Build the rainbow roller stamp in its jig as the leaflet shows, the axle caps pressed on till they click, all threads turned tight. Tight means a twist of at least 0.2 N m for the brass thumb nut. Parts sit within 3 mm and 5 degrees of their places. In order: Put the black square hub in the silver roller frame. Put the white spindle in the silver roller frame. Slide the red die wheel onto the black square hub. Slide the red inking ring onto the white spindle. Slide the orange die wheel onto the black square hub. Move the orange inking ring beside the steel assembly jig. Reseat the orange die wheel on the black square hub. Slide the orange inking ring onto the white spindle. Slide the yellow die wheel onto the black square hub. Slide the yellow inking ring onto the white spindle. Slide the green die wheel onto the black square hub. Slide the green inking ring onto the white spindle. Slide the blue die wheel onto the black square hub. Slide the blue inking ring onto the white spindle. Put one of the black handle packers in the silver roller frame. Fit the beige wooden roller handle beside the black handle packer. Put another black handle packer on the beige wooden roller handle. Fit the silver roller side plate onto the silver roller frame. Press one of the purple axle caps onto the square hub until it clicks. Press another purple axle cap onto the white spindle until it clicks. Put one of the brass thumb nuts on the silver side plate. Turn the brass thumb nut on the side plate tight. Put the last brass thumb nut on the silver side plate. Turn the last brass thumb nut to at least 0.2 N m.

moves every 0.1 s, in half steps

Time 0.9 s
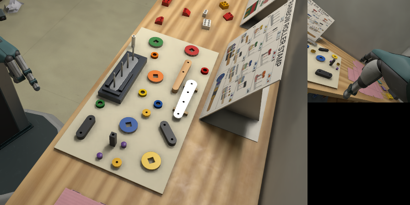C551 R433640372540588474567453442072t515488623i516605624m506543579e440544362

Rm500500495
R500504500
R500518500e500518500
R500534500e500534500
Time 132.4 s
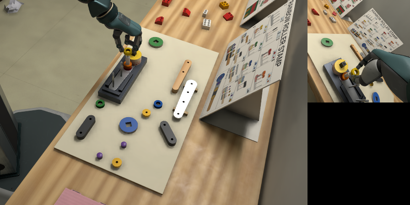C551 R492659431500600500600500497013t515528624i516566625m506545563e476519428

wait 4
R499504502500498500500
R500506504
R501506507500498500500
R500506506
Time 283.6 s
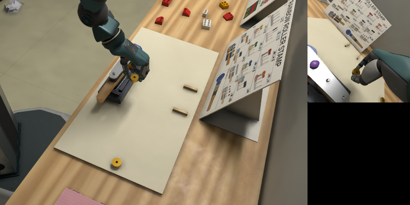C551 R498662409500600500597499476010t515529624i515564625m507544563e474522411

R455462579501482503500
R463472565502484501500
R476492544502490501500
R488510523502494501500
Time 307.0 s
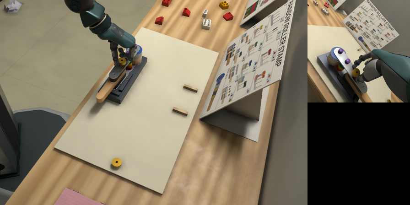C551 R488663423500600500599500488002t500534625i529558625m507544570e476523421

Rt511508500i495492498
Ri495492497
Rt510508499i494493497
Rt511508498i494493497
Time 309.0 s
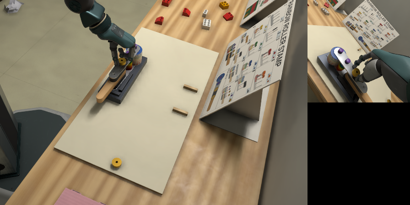C551 R488663423500600500599500488002t501534625i529558625m507544570e476524421

Rt510507500i495492498
Rt510507499i495492497
Rt511508498i494493496
Rt512508497i494493496
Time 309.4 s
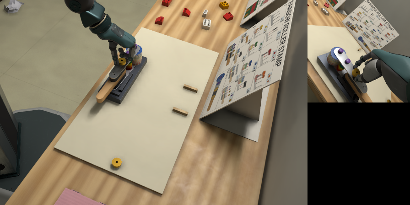C551 R488663423500600500599500488006t504531625i525560625m507544570e476523421

Rt513509497i494492496
Rt512510497i494491497
Rt512512497i495490497
Ri496489497
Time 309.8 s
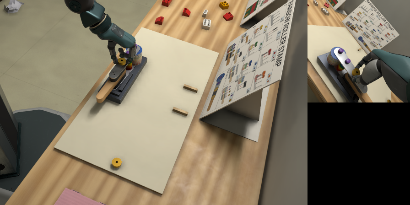C551 R488663423500600500599500488011t511528625i517564625m507544570e476524421

Rt509514496
Rt504499500i498502500
Rt502496500i500505500
Rt500497499
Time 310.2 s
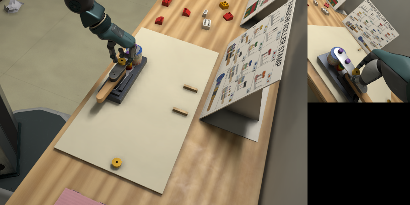C551 R488663423500600500599500488015t516525625i515567625m507544570e476524421

Rt494499499i505502499
Rt487502500i512498500
Rt484506500i515494500
Rt489508500i511492500
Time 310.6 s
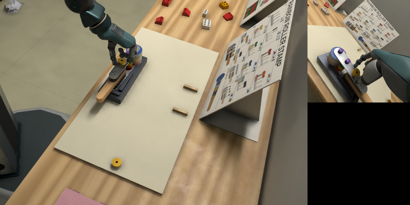C551 R488663423500600500599500488011t501528625i529565625m507544570e476523421

Rt497509500i503491499
Rt506511500i496489498
Rt509512499i493488497
Rt510508499i494492497
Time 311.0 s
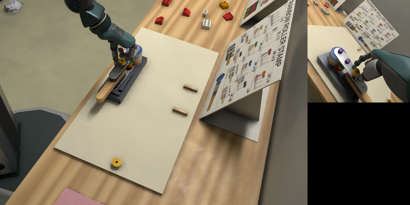C551 R488663423500600500599500488002t501534625i529558625m507544570e476523421

Rt510508499
Rt511508499i495493497
Rt511508498i494493497
Rt512509497i493493496
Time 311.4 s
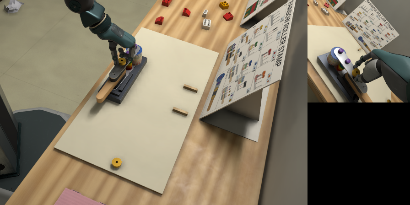C551 R488663423500600500599500488007t504531625i525561625m507544570e476523421

Rt513510497i493492496
Rt512511496i494491496
Rt512512497
Rt509514496i498489497
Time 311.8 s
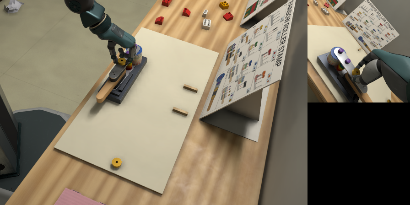C551 R488663423500600500599500488011t514528625i516564625m507544570e477524421

Rt503500499i498501500
Rt502497499i499504500
Rt501496500i499504500
Rt497498500i503503500
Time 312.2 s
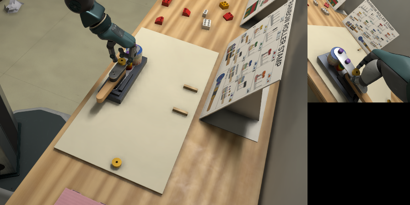C551 R488663423500600500599500488016t516525624i515568625m507544570e476524421

Rt490501500i510500500
Rt485505500i514495500
Rt486508500i513493500
Rt493509500i506492500
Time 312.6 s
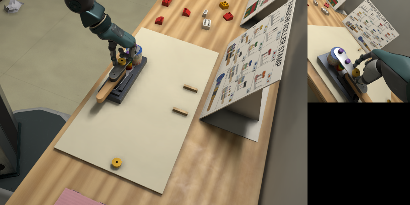C551 R488663423500600500599500488009t500530625i531563625m507544570e476523421

Rt502510499i498490498
Rt509512499i494488497
Rt511508499i494491497
hold
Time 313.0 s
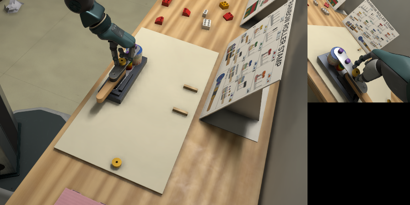C551 R488663423500600500599500488003t502534625i528558625m507544570e476524421

Rt511507499i495492497
Ri494493497
Rt512508498i493493497
Rt513509497i493492496
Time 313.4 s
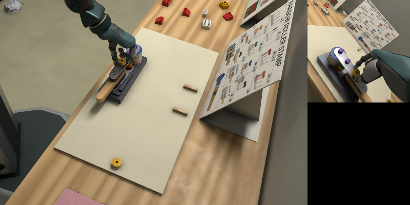C551 R488663423500600500599500488008t505530625i523562626m507544570e476523421

Rt513511497i494491496
Rt512512496i495490496
Rt510513496
Rt505501499i498500500
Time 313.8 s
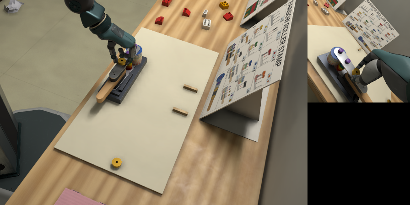C551 R488663423500600500599500488011t515528625i515564625m507544570e477524421

Rt502499500i499503500
Rt502497500i499505500
Rt500497500i501503500
Rt493499500i507501500
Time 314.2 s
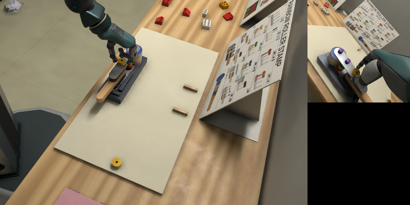C551 R488663423500600500599500488017t515524625i516568625m507544570e476524421

Rt486503500i513497500
Rt484507500i514493500
Rt490509499i509492499
Rt499510500i501491499
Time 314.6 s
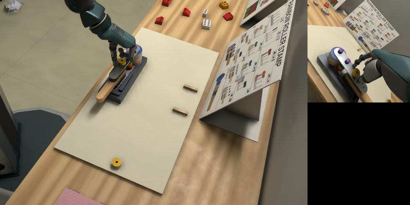C551 R488663423500600500599500488006t499532624i531561625m507544570e476523421

Rt507511499i495489498
Rt510512499i494489497
Rt511508499i495492497
Ri495492497
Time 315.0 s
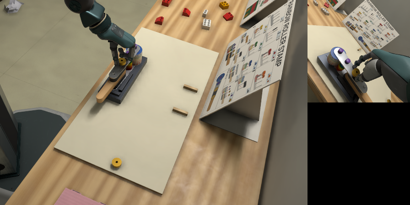C551 R488663423500600500599500488003t502533625i528559625m507544570e476523421

Rt511507499i494493497
Rt512508498i494493497
Rt512509497i493492496
Rt513510497i494491496
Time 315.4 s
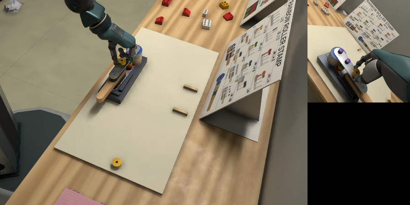C551 R488663423500600500599500488009t507529625i522562625m507544570e476523421

Rt512511496i494490496
Rt511513496
Rt509514496i498489497
Rt503500500i498502500
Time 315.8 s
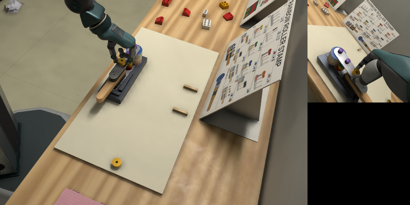C551 R488663423500600500599500488011t515528625i515564625m507544570e477524421

Rt502497500i499505500
Rt501496500
Rt496498500i504502500
Rt489502500i511499500
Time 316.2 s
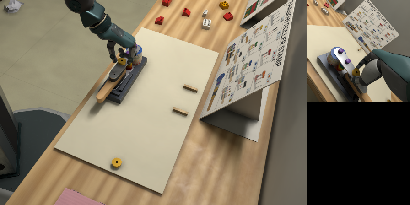C551 R488663423500600500599500488017t513524625i518568625m507544570e476524421

Rt484506500i514494500
Rt486508500i512493500
Rt495509499i504492499
Rt505511499i498490498
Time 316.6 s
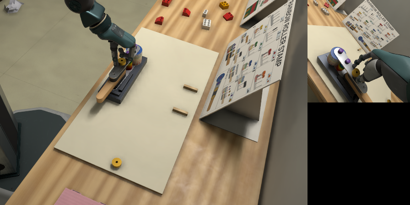C551 R488663423500600500599500488004t499533625i530560625m507544570e476523421

Rt510512499i494488497
Rt511508500i494491498
hold
Rt511508499i495492497
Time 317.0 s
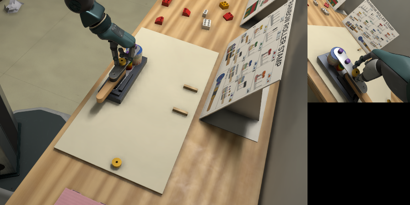C551 R488663423500600500599500488003t502533625i527559626m507544570e476523421

Rt511508498i494492496
Rt512508497i493492496
Rt513509497i493492496
Rt513511496i494491496
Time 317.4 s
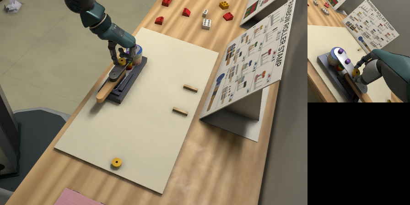C551 R488663423500600500599500488010t508529625i520563625m507544570e476524421

Rt512512496i496490496
hold
Rt504501500i498500500
Rt503498500i499503500
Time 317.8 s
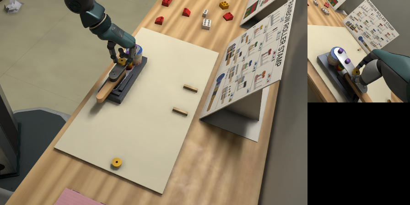C551 R488663423500600500599500488013t515527625i515565625m507544570e477524421

Rt503497500i499505500
Rt499498500i502503500
Rt491500500i508501500
Rt485504500i513496500
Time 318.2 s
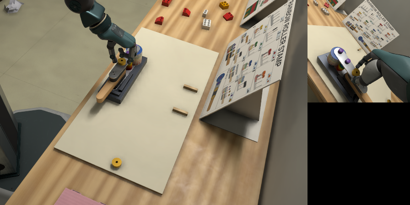C551 R488663423500600500599500488016t510525625i521568625m507544570e476523421

Rt485507500i514493500
Rt492508499i508492499
Rt501510499i500491498
Rt507512499i494489497
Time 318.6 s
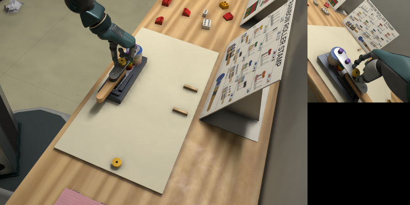C551 R488663423500600500599500488003t500533624i530558624m507544570e476523421

Rt509512499i493489497
Rt510508500i495492498
Rt510507499i495492497
Rt511508498i494493497
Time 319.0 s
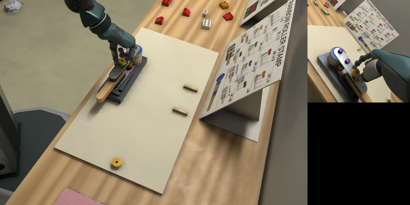C551 R488663423500600500599500488004t503533625i527559625m507544570e476523421

Rt512508498i494493497
Rt512509497i493492496
Rt513510497i494491496
Rt512512496i494490496
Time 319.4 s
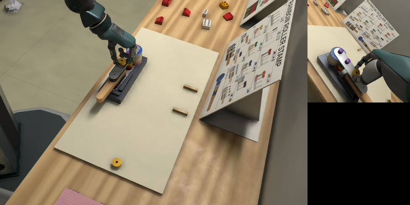C551 R488663423500600500599500488011t510528625i519563625m507544570e476523421

Rt511513496
Ri499489497
Rt503500499i499502500
R500500500t501497500i499505500
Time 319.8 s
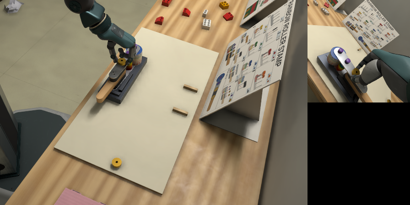C551 R488663423500600500599500488013t516527624i515566625m507544570e476524420

Rt500497500i500504500
Rt494498500i505502500
Rt487502500i512498500
Rt484506500i514494500
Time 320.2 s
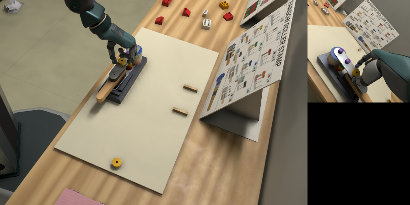C551 R488663423500600500599500488015t506526625i524567625m507544570e477524421

Rt489508500i511492500
Rt497509499i503492499
Rt505511499i496490498
Rt509512499i493488497
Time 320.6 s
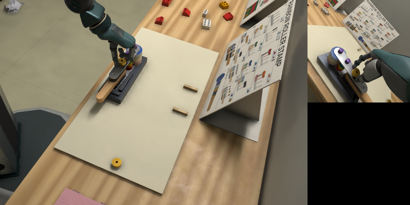C551 R488663423500600500599500488002t501534624i529558625m507544570e477524421

Rt511508500i495492498
Ri495492497
Rt511508499
Rt511508498i494492496
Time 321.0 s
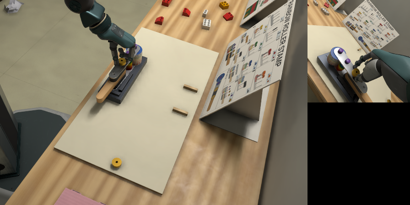C551 R488663423500600500599500488005t503532625i527560625m507544570e476524421

Rt512509497i493492496
Rt513510497i493492496
Rt513511496i494491496
hold
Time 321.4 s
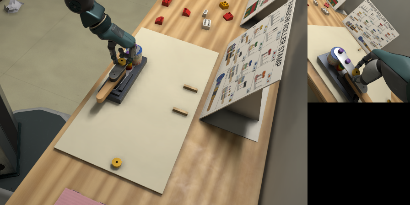C551 R488663423500600500599500488011t511528625i518564625m507544570e477524421

Rt510513496i498489497
Rt504500500i498501500
Rt503497500i499504500
Rt501496500i499504500
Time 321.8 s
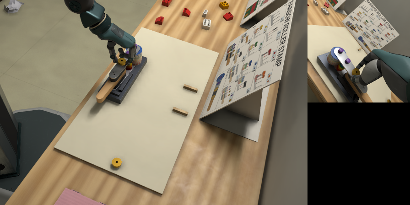C551 R488663423500600500599500488015t516526625i515567625m507544570e477524420

Rt497498500i503503500
Rt489501500i509500500
Rt485505500i514495500
Rt486508500i513492500
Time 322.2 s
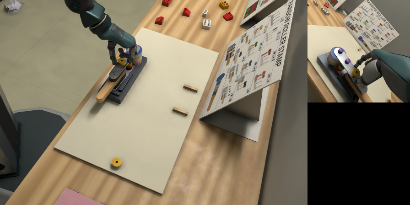C551 R488663423500600500599500488013t503527625i527566625m507544570e477524421

Rt493509499i506492499
Rt503511499i499491498
Rt509512498i494489497
Rt511508500i494491498
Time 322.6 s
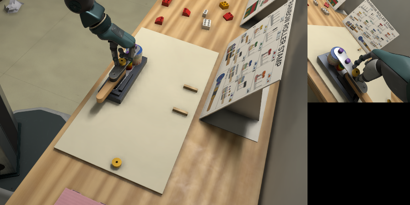C551 R488663423500600500599500488002t501534624i529558625m507544570e476524420

hold
Rt511507499i495492497
Rt511508498i494493496
Rt512508497i493493496
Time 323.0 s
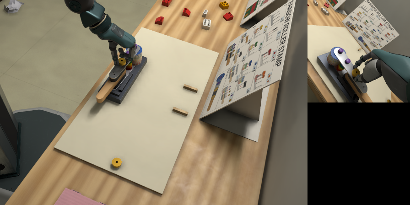C551 R488663423500600500599500488006t504531625i525561625m507544570e476524421

Rt512509497i493492496
Rt512511497i494491497
Rt512512497i496490497
Ri498489497
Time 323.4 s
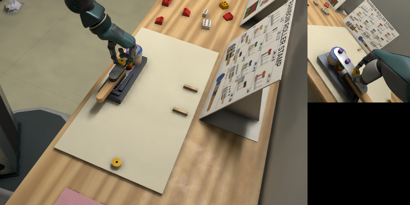C551 R488663423500600500599500488011t513528625i517564625m507544570e477524421

Rt505501499i497500500
Rt503498499i498502500
Rt503497500i499504500
Rt500498500i501503500
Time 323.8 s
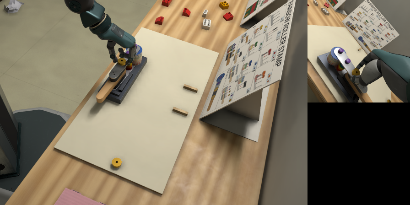C551 R488663423500600500599500488016t516525625i515567625m507544570e477524421

Rt493499500i507501500
Rt486503500i513497500
Rt484507500i514494500
Rt490509499i509493499
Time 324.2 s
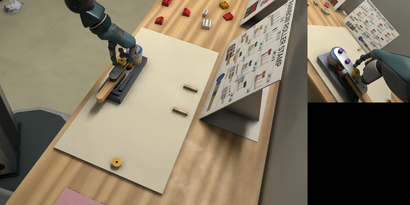C551 R488663423500600500599500488010t501529625i530564626m507544570e477524421

Rt499510499i501491498
Rt506511499i495489497
Rt509511499i493489497
Rt511508500i495492498
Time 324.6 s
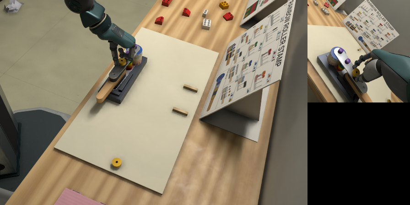C551 R488663423500600500599500488002t501534625i528558625m507544570e476524420

hold
Rt511508499i495493497
Rt512508498i494493497
Rt512508497i493492496
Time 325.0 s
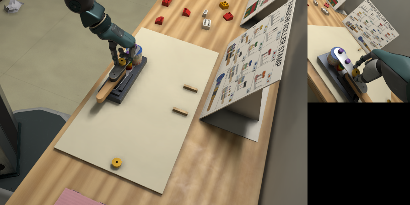C551 R488663423500600500599500488007t505531625i524561625m507544570e476523421

Rt513510496i494491496
Rt512511496i494491496
Rt511513497
Rt510514497i498489497
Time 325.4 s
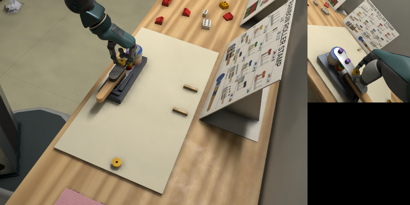C551 R488663423500600500599500488011t513528625i516564625m507544570e477524421

R500500500t505500500i498501500
Rt503497499i499504500
Rt501496500i499504500
Rt496498500i504503500
